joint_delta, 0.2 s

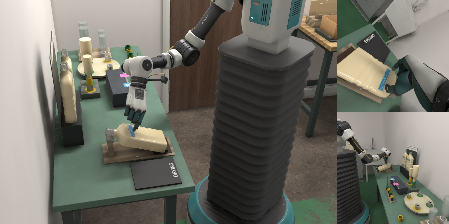R joints 21 19 79 -139 67 112, 554 -212 136, 26 -21 -94, 58 82 -2, 31, tips 15 15 124, 15 79 126, 6 44 74, -10 40 66, -22 39 60. Torso joints 428. Base. Camera 1414 731 987, -63 -56 -53, -67 74 1

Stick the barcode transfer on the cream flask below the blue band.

R500503527496522519499t500500500i500499499m500500500r500500499l500500500 B500500500
